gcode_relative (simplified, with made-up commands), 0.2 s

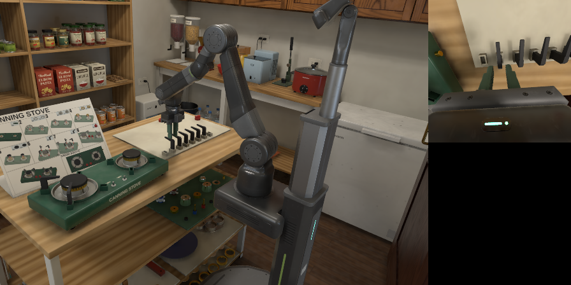R 529 3 100, 0 0 -100, 1 -100 0, 24. Base. Camera -493 1019 732, 55 -72 -42, -78 -63 7

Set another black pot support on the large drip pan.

G91 G1 X0.0 Y0.0 Z-5.6 A0.0 B0.0 C0.5 S24.4
